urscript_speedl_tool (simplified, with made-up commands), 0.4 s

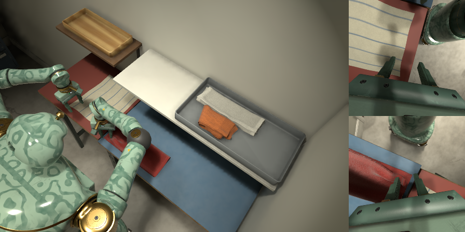R -285 1157 610, -1 99 -15, -100 0 3, 36. L -443 1080 734, 11 99 -11, -62 -1 -79, 60. Base. Camera 1960, 4 84 54, 100 -5 0

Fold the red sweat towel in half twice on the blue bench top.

right: speedl(in_tool([0.003, 0.004, -0.028, 0.01, 0.00, 0.00]), a=5)
right: rq_move(158)
left: speedl(in_tool([0.000, 0.000, 0.000, 0.00, 0.00, 0.00]), a=5)
left: rq_move(116)
set_base([0.000, 0.000, 0.000])
